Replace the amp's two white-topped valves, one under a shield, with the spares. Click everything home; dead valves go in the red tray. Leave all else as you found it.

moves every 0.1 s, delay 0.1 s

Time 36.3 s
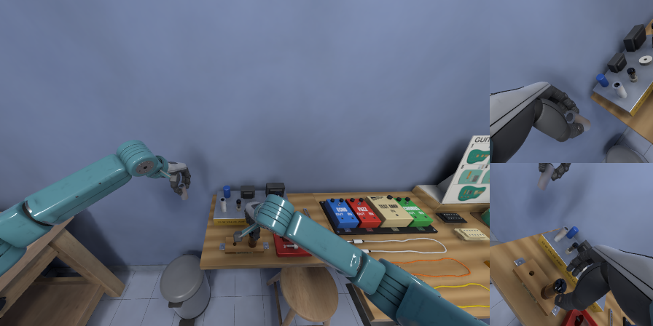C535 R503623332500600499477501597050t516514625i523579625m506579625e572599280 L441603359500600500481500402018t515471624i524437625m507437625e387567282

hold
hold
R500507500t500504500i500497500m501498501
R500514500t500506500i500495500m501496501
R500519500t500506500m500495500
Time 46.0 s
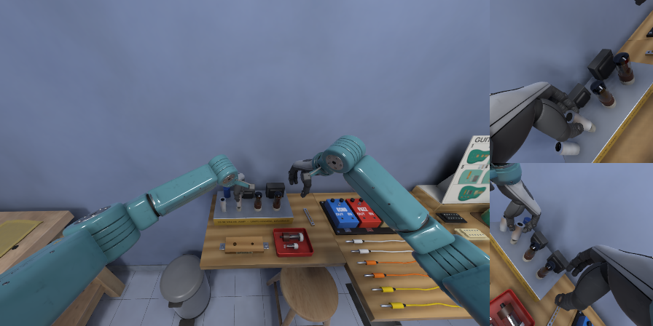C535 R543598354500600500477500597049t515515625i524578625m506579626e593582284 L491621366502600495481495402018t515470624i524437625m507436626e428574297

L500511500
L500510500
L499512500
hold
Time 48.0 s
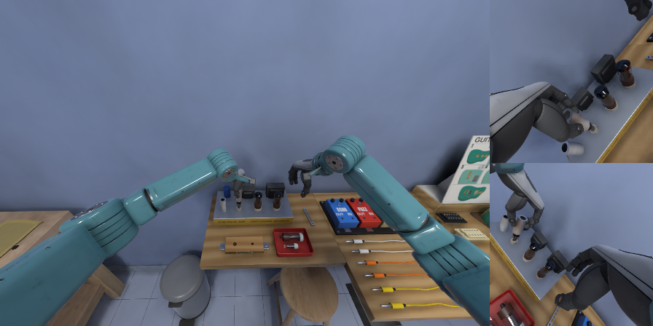C535 R543598354500600500477500597049t515515625i524578625m506579626e593582284 L491613366502600495481496402019t515470624i523437625m507436626e428571299

hold
hold
L500500500
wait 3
L500505499503500500500
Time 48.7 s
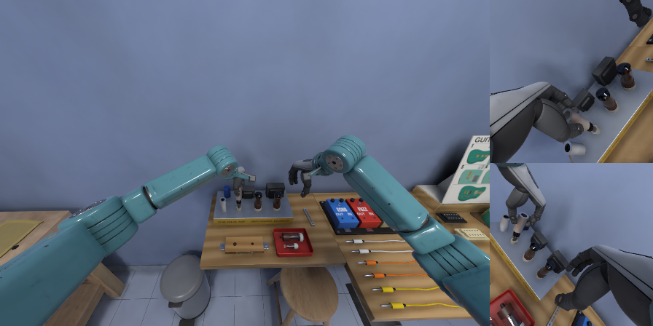C535 R543598354500600500477500597049t515515625i524578625m506579626e593582284 L491612366502600495481496402019t515470624i523437625m507436626e428570299

L500511499505500500500
L500518499504500500500
L500521500
L500522500m499506498
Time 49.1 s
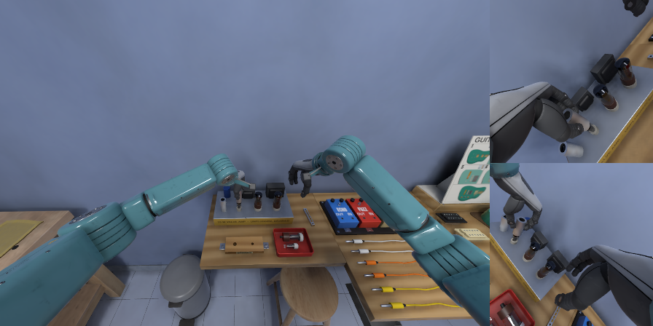C535 R543598354500600500477500597049t515515625i524578625m506579626e593582284 L491619366502600500481501402019t515470624i523437625m507436626e427575297

L500520500
L500516499
L500513500
L500510500
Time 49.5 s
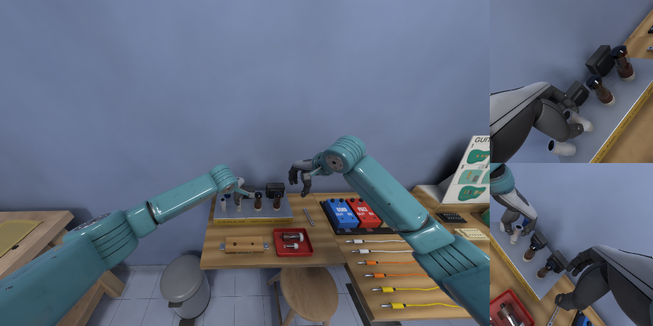C535 R543598354500600500477500597049t515515625i524578625m506579626e593582284 L491626366502600500481500402019t515470624i523437625m506437626e427577296

L500509500
L500508500
L500507500
L500505500
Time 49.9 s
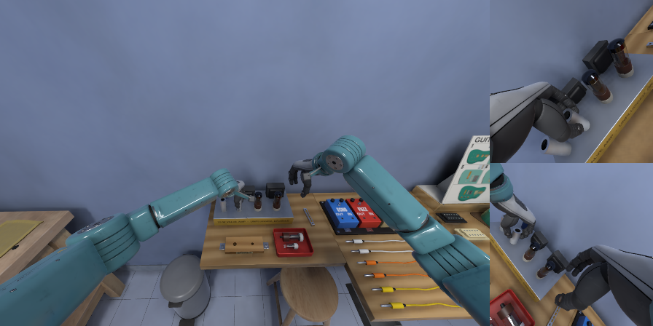C535 R543598354500600500477500597049t515515625i524578625m506579626e593582284 L491629366502600500481500402019t515470624i523437625m506437626e428579295

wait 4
Lt500495499i500502500m500503499
L500502500t500501500i500501500m500501500
L500501500i500499500m500499500
L500500500t500501500i500498500m500498500
L500494500t500502500i500497500m500497500
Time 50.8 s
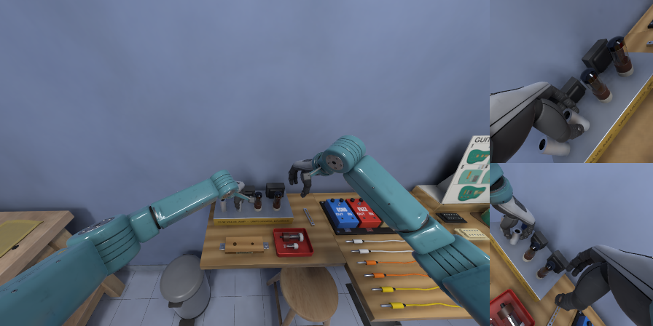C535 R543598354500600500477500597049t515515625i524578625m506579626e593582284 L491630366502600500481501402021t515472624i524436626m506436626e428580295

L500488500t500503500i500497500m500497500
L500481500500500501500t500504500i500496500m500495500e498489505
L500479500500500502500e498487506
L500482499m500498499
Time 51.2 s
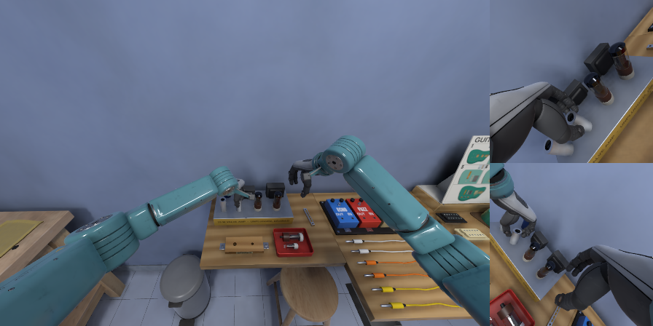C535 R543598354500600500477500597049t515515625i524578625m506579626e593582284 L491624366501600500481500402029t515475624i524432626m506431626e427576297

L500487499500500501500
hold
hold
L500500500
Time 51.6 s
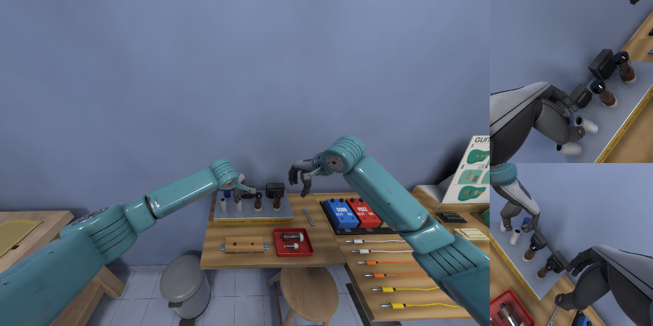C535 R543598354500600500477500597049t515515625i524578625m506579626e593582284 L491620365500600500481500402031t515476624i524431626m506430625e427575297

hold
Lt500497500i500504499m500502500
Lt500492500i500507499m500508500
L500501500t500489500i500506500m500511500
Lt500496500i500504500m500504500
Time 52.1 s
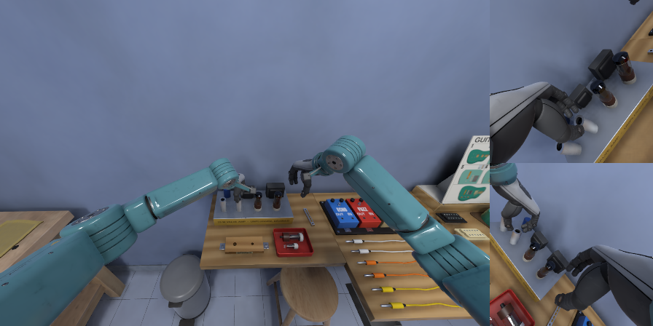C535 R543598354500600500477500597049t515515625i524578625m506579626e593582284 L491620365500600500481500402018t515470624i524436625m506437625e427575297

L500502500t500497500i500504500m500505500
Lt500497499i500502499m500502499
L501501500t502479492i498510496m500510495
L501501500t500498500i500502500m500501500
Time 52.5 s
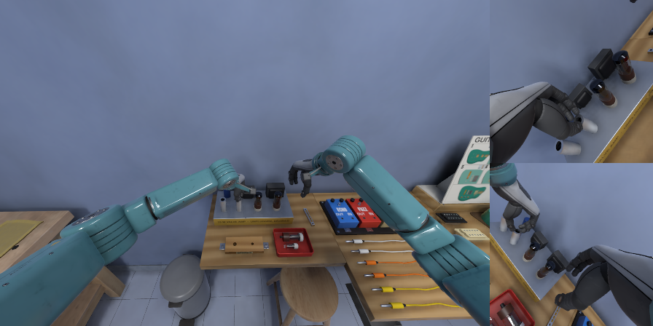C535 R543598354500600500477500597049t515515625i524578625m506579626e593582284 L491620365500600500481500402010t515465624i524440625m506441624e427575297

L500502500t502487495i499506498m500506498
L499506499t499509504i501496502m500497503
L499509499t500499500i500499500m500501500
L499511499t501493498i500503500m500503499
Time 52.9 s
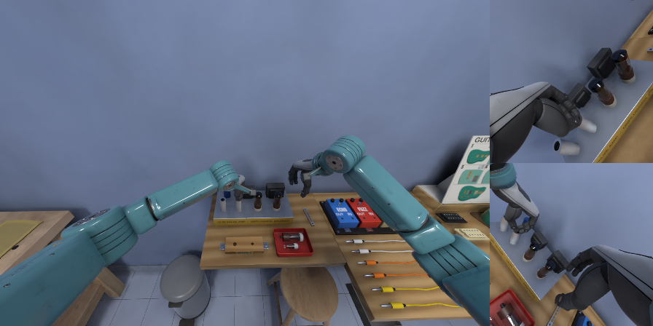C535 R543598354500600500477500597049t515515625i524578625m506579626e593582284 L491621365500600501481501402000t516457622i523444623m506445624e427575297

L498515499t499509503i501497502m500496502
L498516499t499512504i501496503m500494503
L497515498t499510503i502493503
Lt499512503i502491503m500492503
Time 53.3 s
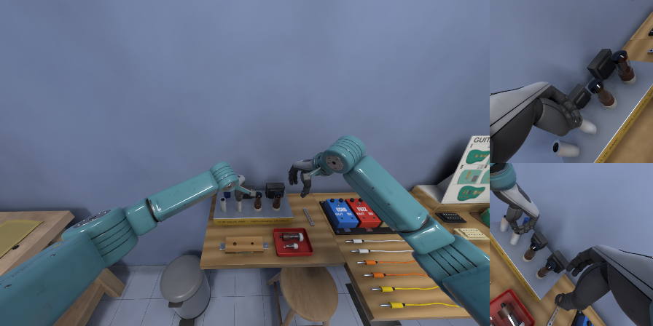C535 R543598355500600500477500597049t515515625i524578625m506579626e593582284 L491622366501600502481502402000t516457622i523447623m506446623e427576297

Lt499513503i502490503m501492503
L498514497t499517504i502486504m501489504
L499507498t499525503i502479503m501483503
L499497498t500535503i503470503m500475503
L498484497t500541500i502465500m500470500
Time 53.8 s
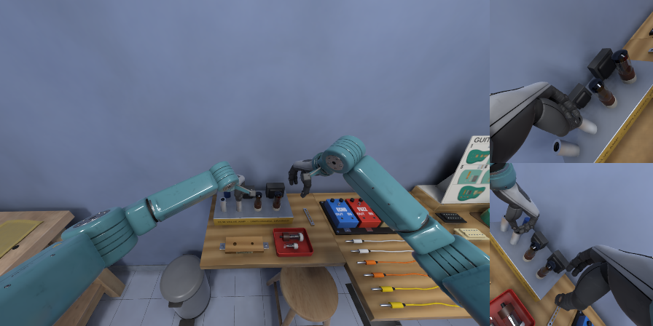C535 R543598354500600500477500597049t515515625i524578625m506579626e593582284 L491622366501600502481502402005t515461623i523442625m506439625e427576297

L494469496t500514499i499488499m500481500
L482465486t500498499i498502499m500498499
L470468476t500491500m500507500e462490495
L464471471i500505500e456490491
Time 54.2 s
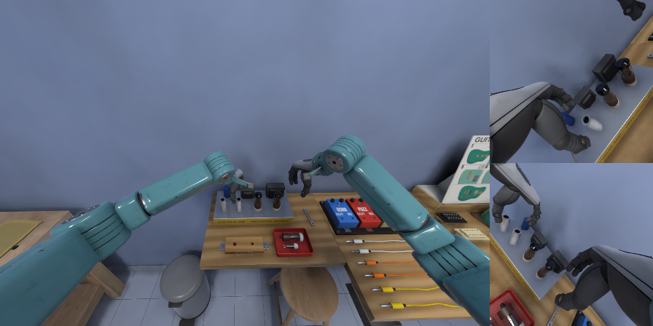C535 R543598354500600500477500597049t515515625i524578625m506579626e593582284 L485610361500600501481501402059t515490624i524418625m507415625e417572296

L464473471i500502500
L468477473
L473480477
L479485483
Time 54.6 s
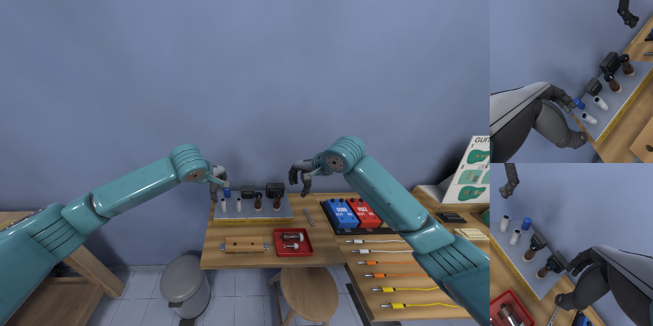C535 R543598354500600500477500597049t515515625i524578625m506579626e593582284 L473600351500600501481501402051t515486624i524420625m507420625e405569293

R500500500 L486490489
L493495495
hold
L500500500
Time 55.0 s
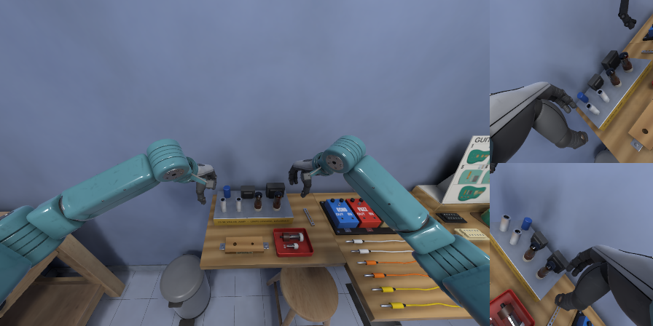C535 R543598354500600500477500597049t515515625i524578625m506579626e594582284 L466595346500600501481501402051t515486624i524420625m507420625e398568290

hold
hold
hold
hold
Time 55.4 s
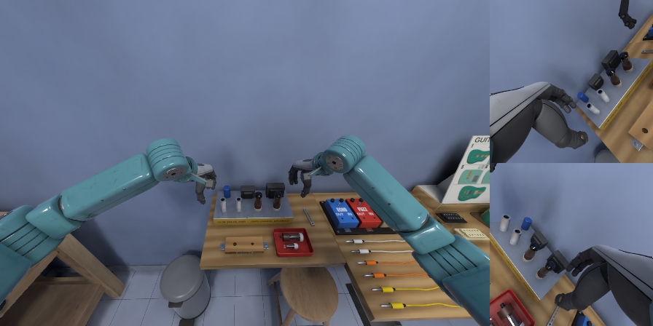C535 R543598354500600500477500597049t515515625i524578625m506579626e593582284 L466595346500600500481500402051t515486624i524420625m507420625e398567290

hold
hold
hold
hold
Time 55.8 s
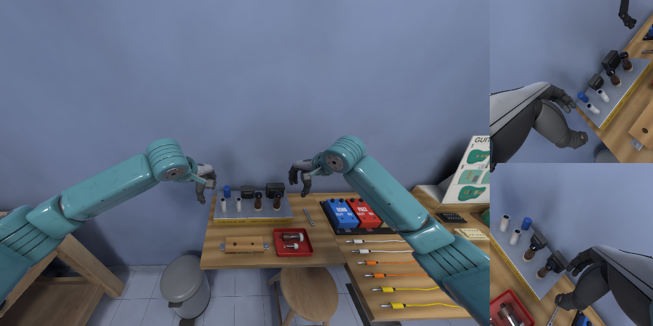C535 R543598354500600500477500597049t515515625i524578625m506579626e593582284 L466595346500600500481500402051t515486624i524420625m507420625e398567290

done
